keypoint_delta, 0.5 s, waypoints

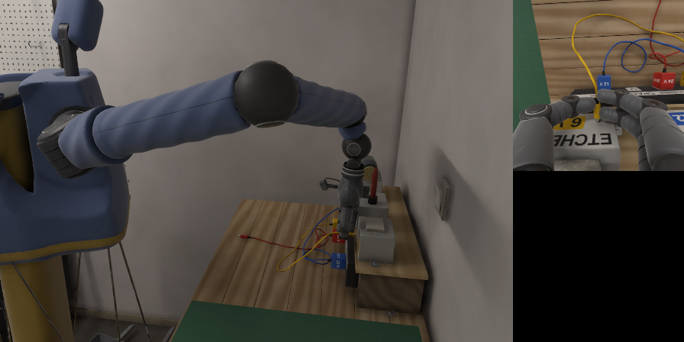R 257 611 1167, -4 100 1, 28 0 96, 3, tips 0 -16 159, 15 6 161, -15 12 161. Base. Camera 764, 0 34 94, 100 -1 0

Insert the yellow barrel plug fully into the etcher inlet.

R515503498501500505498500496t500505498i500496498m500495498 B500500500
